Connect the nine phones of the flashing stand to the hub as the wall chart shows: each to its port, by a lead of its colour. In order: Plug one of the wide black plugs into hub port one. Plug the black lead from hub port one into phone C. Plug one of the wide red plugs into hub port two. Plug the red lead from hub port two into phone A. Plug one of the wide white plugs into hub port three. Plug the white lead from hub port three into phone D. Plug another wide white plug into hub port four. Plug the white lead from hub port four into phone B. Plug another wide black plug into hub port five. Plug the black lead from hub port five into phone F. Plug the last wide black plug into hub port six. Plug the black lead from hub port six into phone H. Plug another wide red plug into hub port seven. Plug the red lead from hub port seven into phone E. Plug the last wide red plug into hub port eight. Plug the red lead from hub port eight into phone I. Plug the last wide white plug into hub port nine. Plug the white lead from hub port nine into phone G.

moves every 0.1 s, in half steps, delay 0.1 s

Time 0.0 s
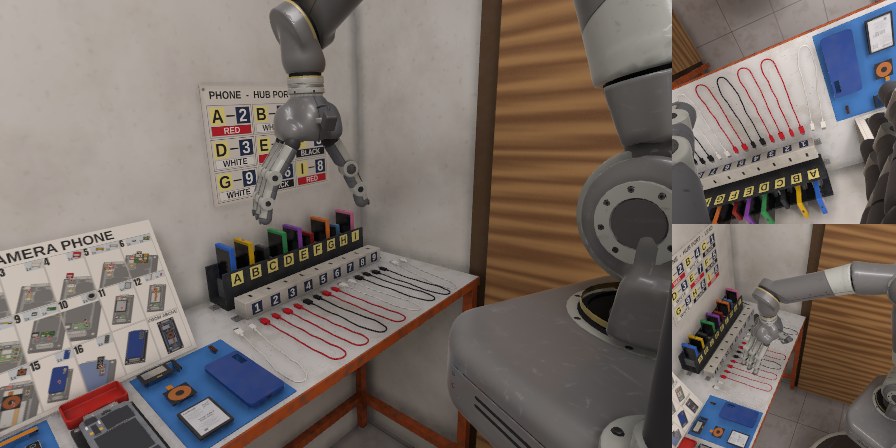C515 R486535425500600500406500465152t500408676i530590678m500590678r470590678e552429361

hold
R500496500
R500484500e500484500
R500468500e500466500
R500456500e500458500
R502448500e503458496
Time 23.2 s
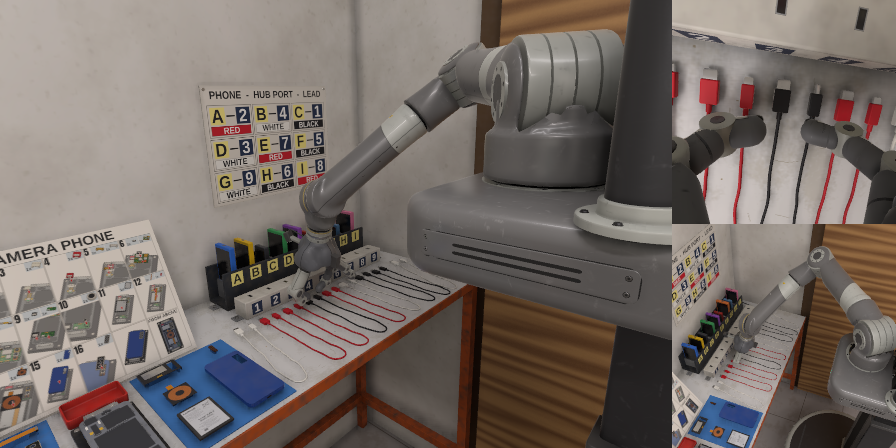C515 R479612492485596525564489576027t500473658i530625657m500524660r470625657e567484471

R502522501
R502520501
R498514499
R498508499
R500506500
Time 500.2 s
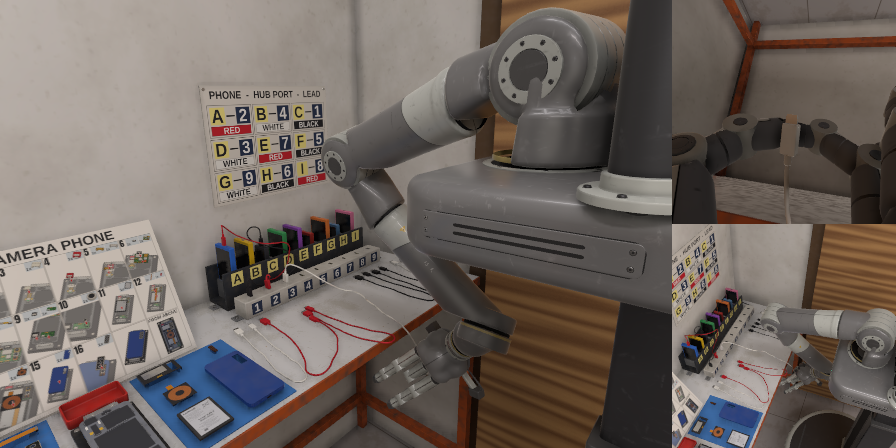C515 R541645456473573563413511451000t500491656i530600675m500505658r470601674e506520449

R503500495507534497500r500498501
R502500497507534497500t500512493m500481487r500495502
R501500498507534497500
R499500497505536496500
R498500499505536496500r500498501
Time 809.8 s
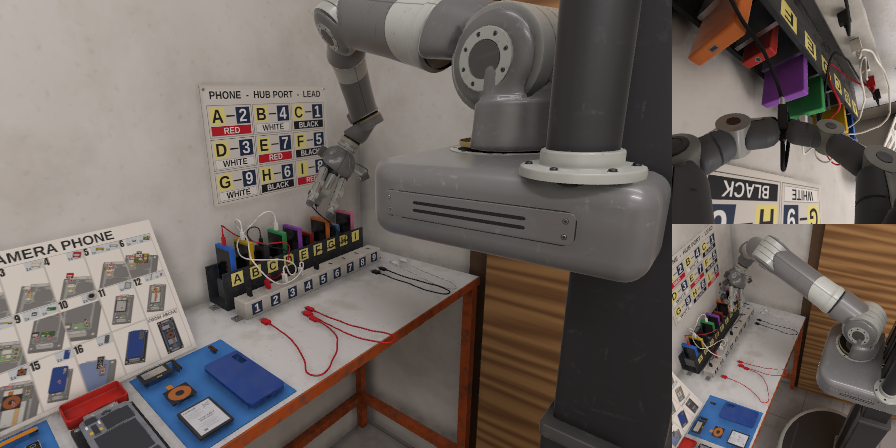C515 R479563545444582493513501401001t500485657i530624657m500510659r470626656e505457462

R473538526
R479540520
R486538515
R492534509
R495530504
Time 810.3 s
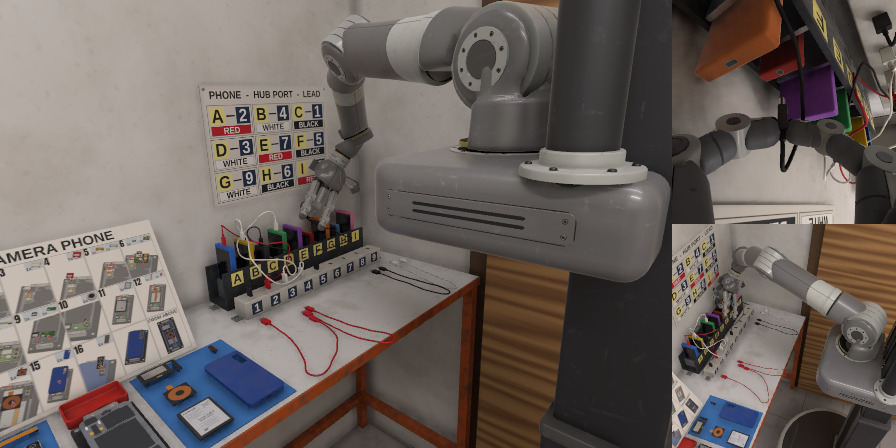C515 R473573551443582493514501401001t500485657i530624657m500510659r470626656e508470467

R496522502
R497516501
hold
hold
hold
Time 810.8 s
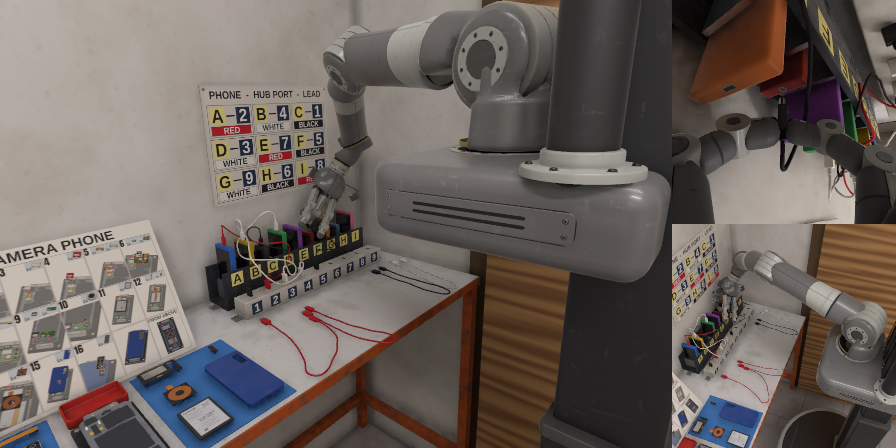C515 R473578551443582493514502401001t500485657i530624657m500510659r470626656e509475468

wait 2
R498504499
R498506499
R496508500
R497508501
R498510499
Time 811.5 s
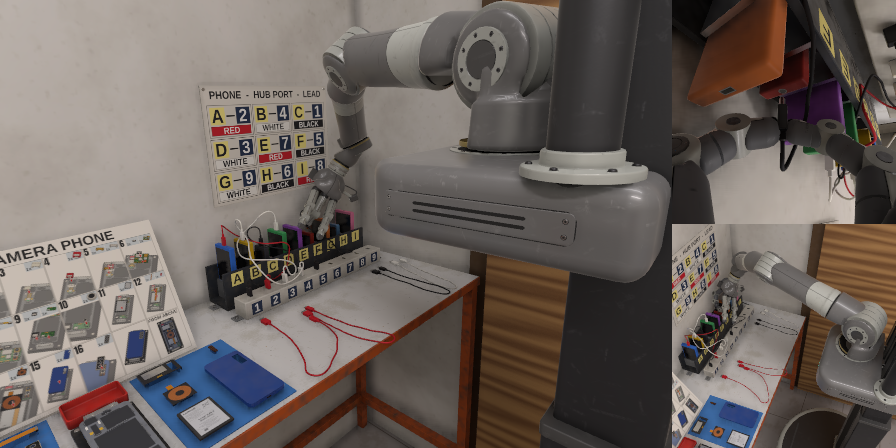C515 R472579551443582493514502401001t500485657i530624657m500510659r470626656e508476468

R500508500
R500506500
hold
hold
hold
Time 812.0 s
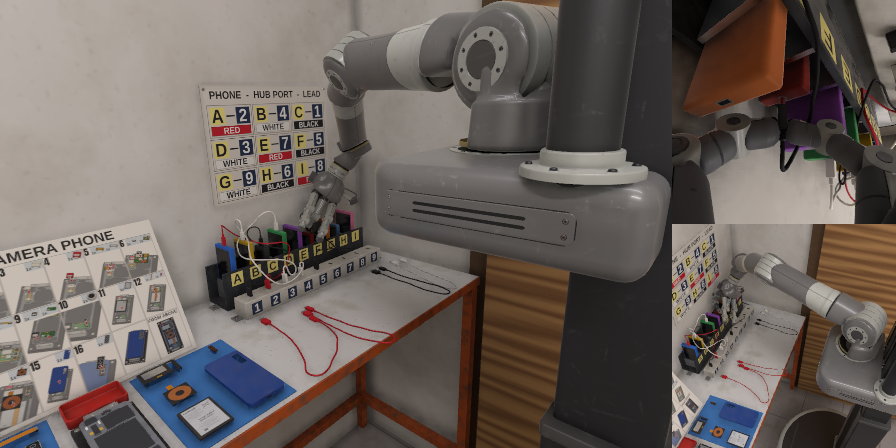C515 R472581551443582493514502401001t500485657i530624657m500510659r470626656e509477469

hold
R500502500
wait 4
R500502500
hold
hold
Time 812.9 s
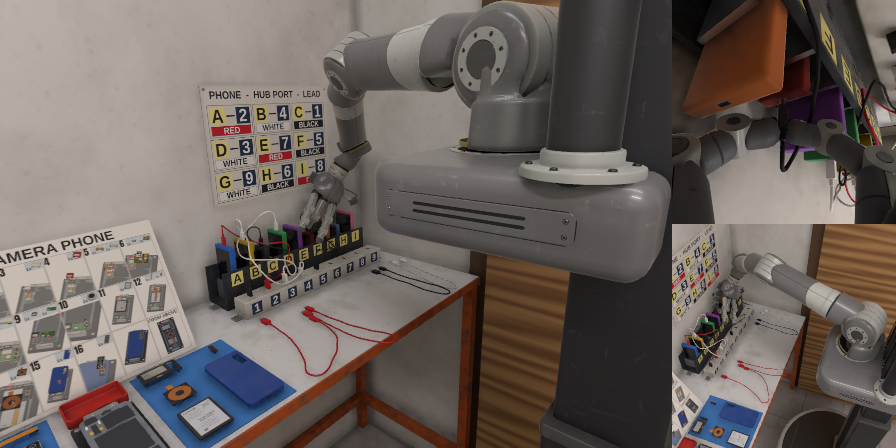C515 R472581551443582493514502401001t500485657i530624657m500510659r470626656e509478469

hold
R500502500
R500504500
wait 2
R502506501
R502508501
R503510499
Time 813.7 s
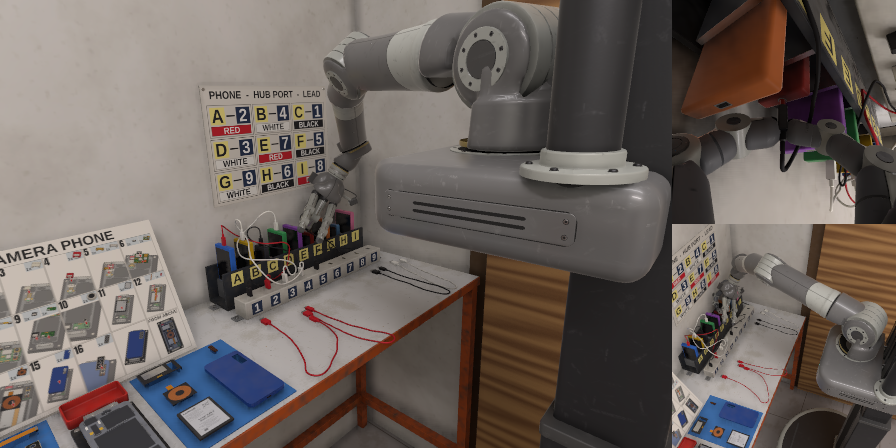C515 R472581551443582494514502401001t500485657i530624657m500510659r470626656e509478469

R503512499
R502514501
R503514499
R503514499
hold
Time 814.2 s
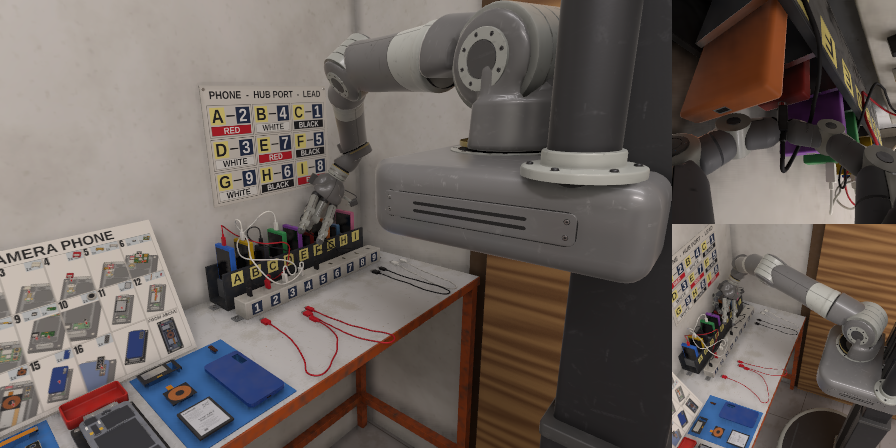C515 R472582551443582494514502401001t500485657i530624657m500510659r470626656e509478469

hold
R503516499
R503518499
R503520499
R503522499
hold
R503520499
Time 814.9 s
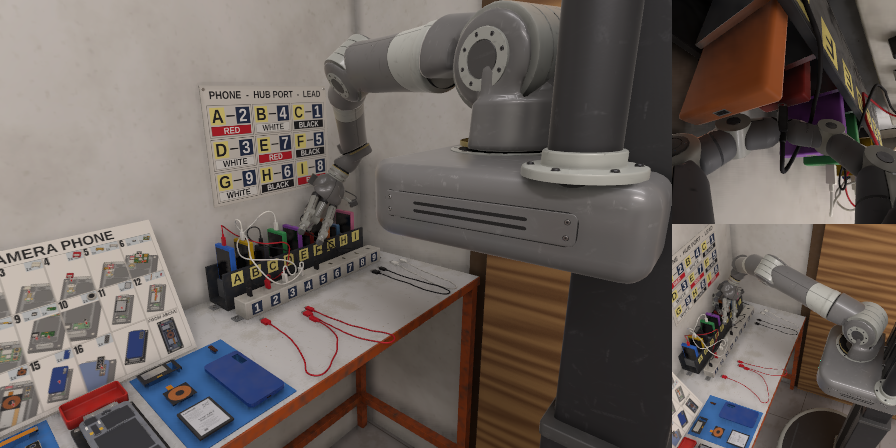C515 R472583551443582494514503401001t500485656i530624657m500510659r470626656e509479469

hold
hold
R503516499
hold
R503518499
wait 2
R503510499t500493501m500510501r500499501
R503502499t500492502m500511501
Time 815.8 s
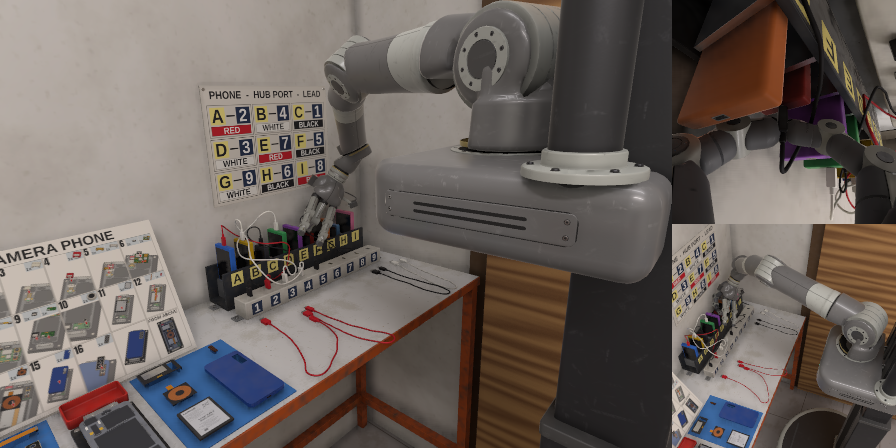C515 R472583551443582494514503401001t500485656i530624657m500510659r470626656e509480469

R503502499t500491502m500513501
Rt500492502m500507501
Rm500501501
Rm500498500
Rm500497500
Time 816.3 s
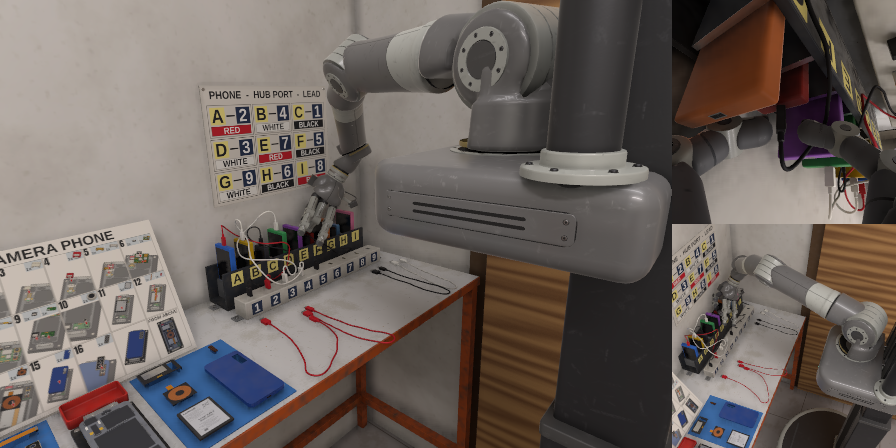C515 R472583551443582494514503401020t500478657i530624657m500521660r470625656e508479469

Rt500497502m500498500
R504502505m500500501
R505498503m500501500
R510492503t500499501
R518480501
R526468499e501478498
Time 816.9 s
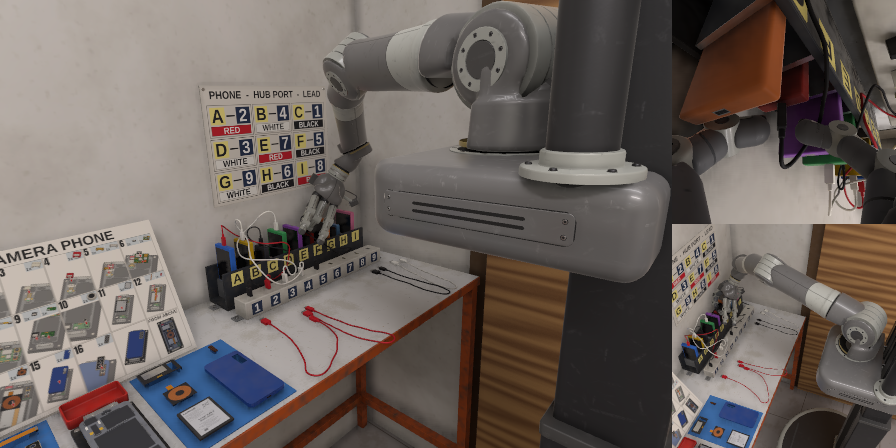C515 R473582551443582494514502401020t500476659i530624657m500519660r470625656e508478469

R535460493t500501499
R539460489t500502499
R540462484498504499500
R534470483497510498500
R520480486498518496500
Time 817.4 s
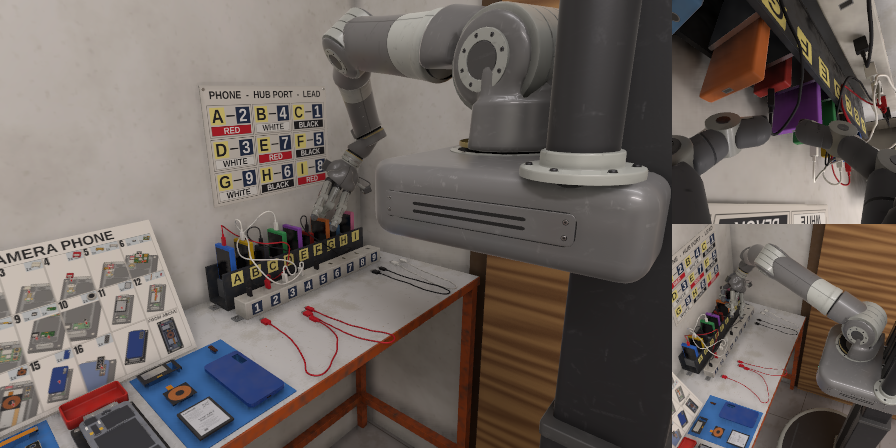C515 R483571548443582495511502401019t500477658i530624657m500520660r470625657e509468467

R509492489497528493500
R502496489497532493500
R501498491499534495500
R501498491499534495500
R502498489499534495500
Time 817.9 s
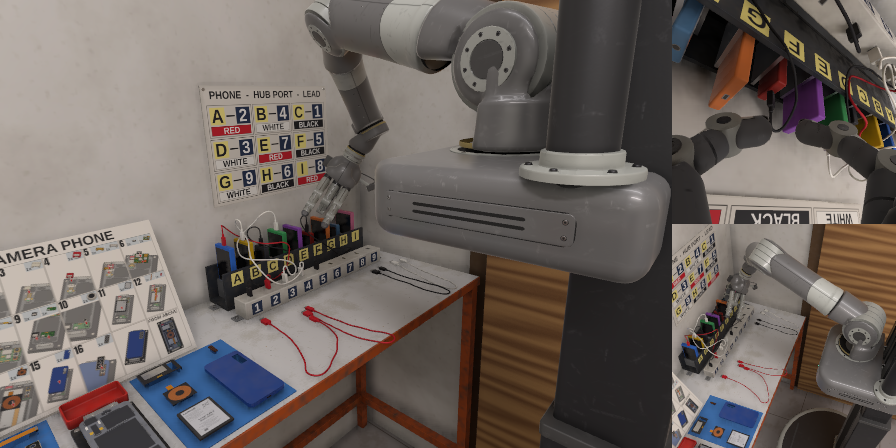C515 R485569546447584509482500402018t500478658i530624657m500520660r470625657e501458460

R499498490499534497500
R499500490499534497500
R499500490501534498500
R499498490501532498500
R500500493500524500500
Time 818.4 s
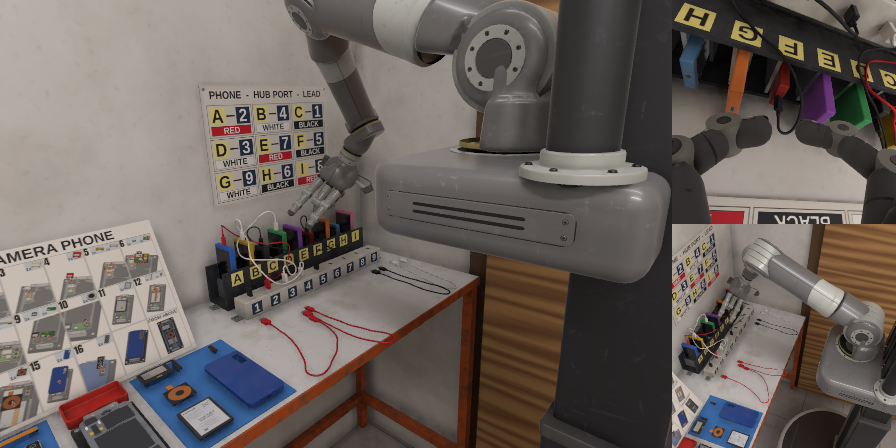C515 R485569543455585525451500413018t500478658i530624657m500520660r470625657e493451451

R500500496500516500500e484496484
R501500498500508500500
hold
R500500500
hold
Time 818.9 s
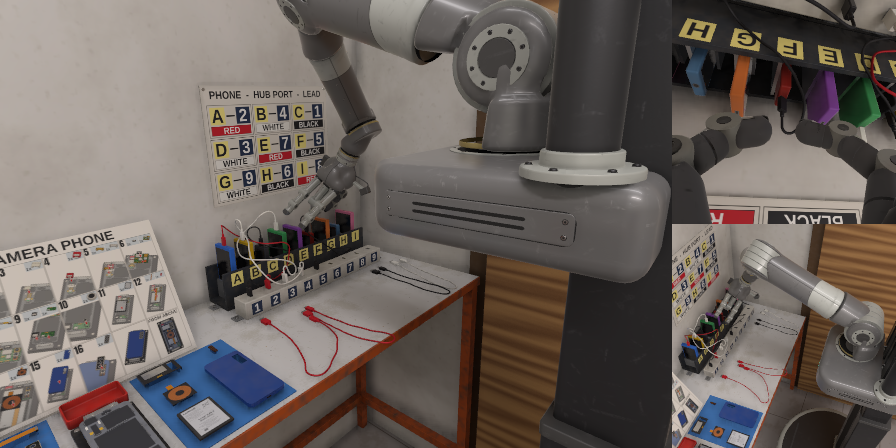C515 R485569542457585530442500419018t500478658i530624657m500520660r470625657e490450447

hold
hold
hold
R497500501
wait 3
R507498497498504499500t500496499m500504500
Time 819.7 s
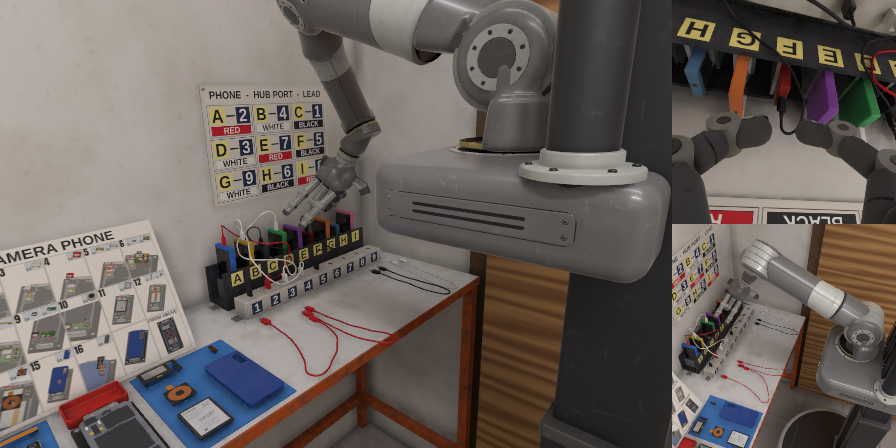C515 R485569542457585530442500418018t500478658i530624657m500520660r470625657e490450447

R512498491498508499500
R521496485497512498500t500496500m500504500
R531496479493518496500
R540496475491524495500
R548496471490528494500
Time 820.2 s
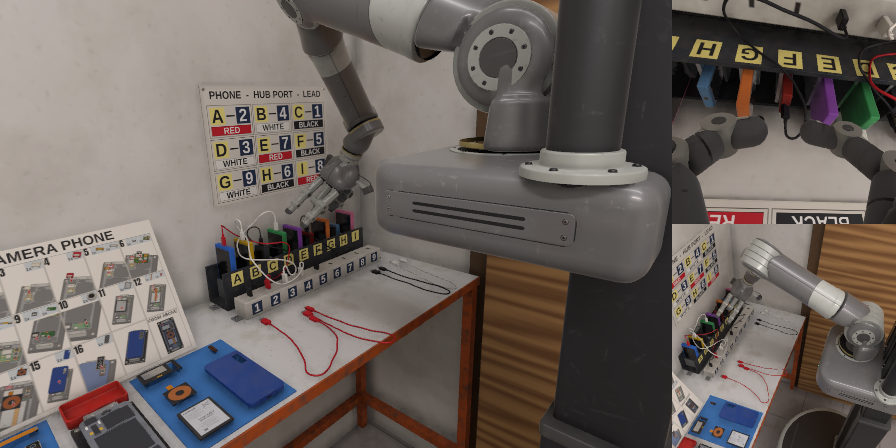C515 R490568539462587531434498425026t500474658i530624657m500524660r470625657e489447445

R550494467490530494500e487484476
R550494467492530493500
R547494468492530493500
R550494467492530493500
R550496467492530493500
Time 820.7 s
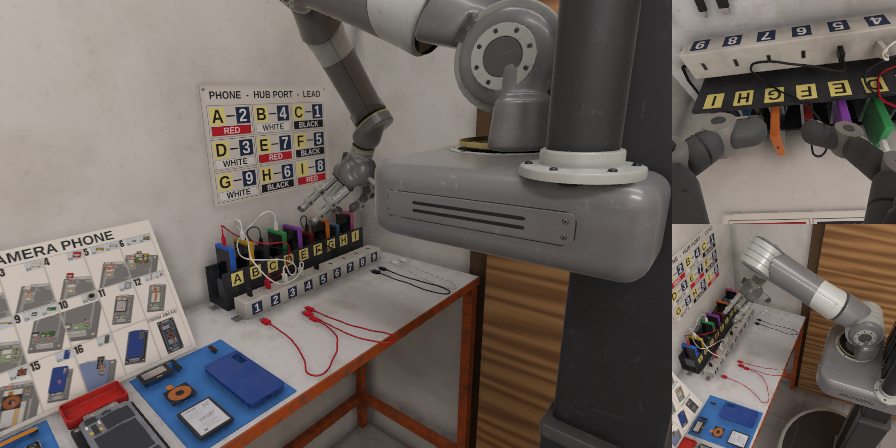C515 R504567531476591533416497447027t500474658i530624657m500524660r470625657e486442439

R548496471494530494500
R542496474496526495500
R535496477496522495500e489498484
R525498485498516496500
R512500491499508497500
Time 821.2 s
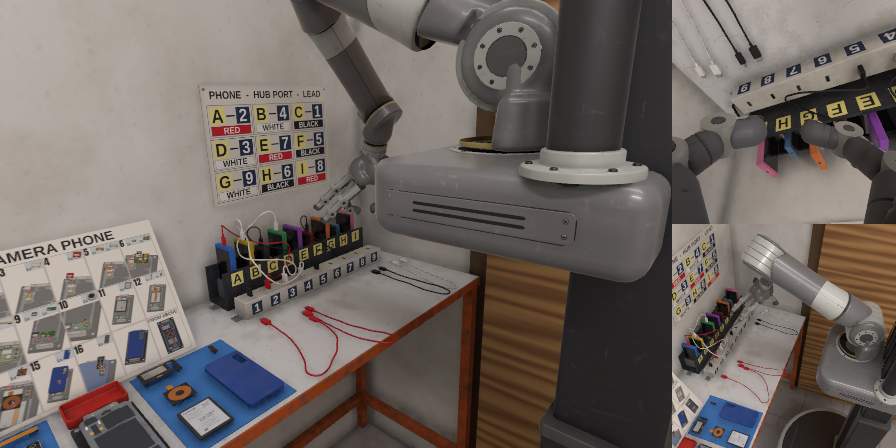C515 R517566523489594533404499471027t500474658i530624657m500524660r470625657e485439434

R507500497499504497500
hold
hold
R500500500
R500500500499502502500
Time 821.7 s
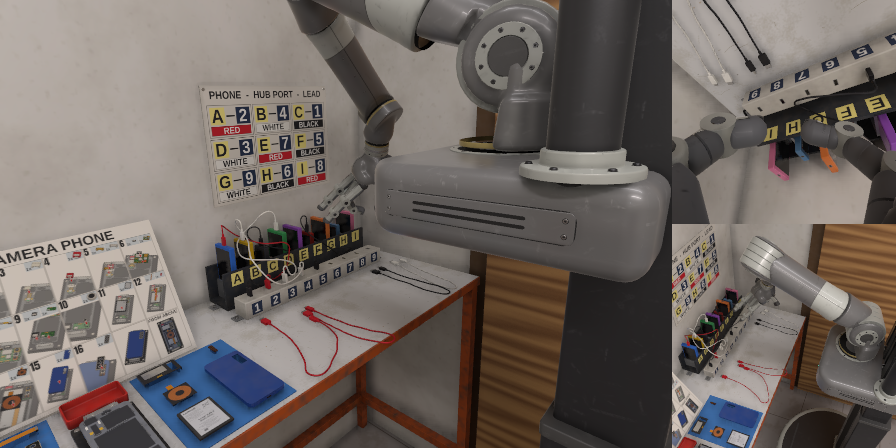C515 R519566522492594533403500475027t500474658i530624657m500524660r470625657e484439433

R502504501500506504500
R502508501500512507500
R503514502500518512500
R503518502501524514500
R507520504499532518500
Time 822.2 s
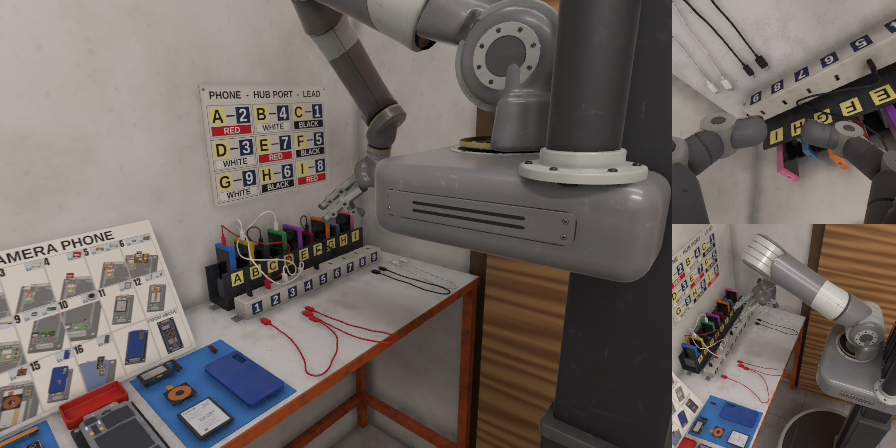C515 R519568522489593534401493486027t500474658i530624657m500524660r470625657e486439435

R507522504499536521500
R509522505500542523500e535492531
R510524506500548528500
R515524507499552529500
R516524505498556531500e547494535
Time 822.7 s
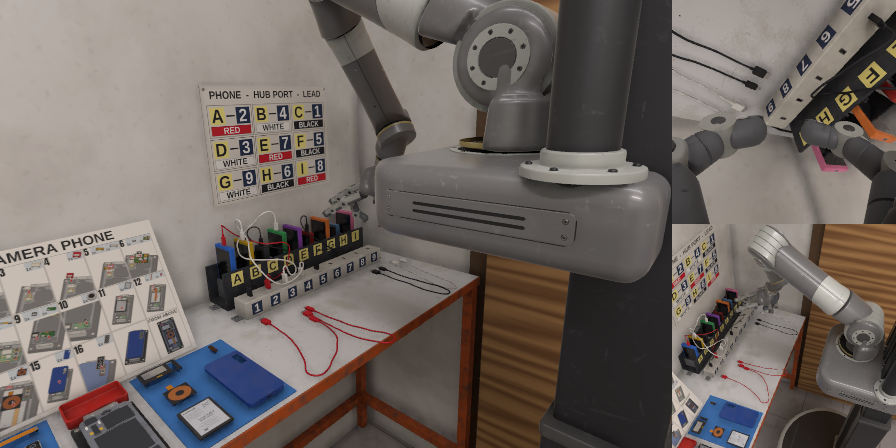C515 R521575524483590540408471527027t500474658i530624657m500524660r470625657e494438443

R516522505497560533500e553492536
R520520505496564535500e554492535
R522520506496566535500e557494534
R521518503496568537500e558496532
R522516502494568536500e560492529
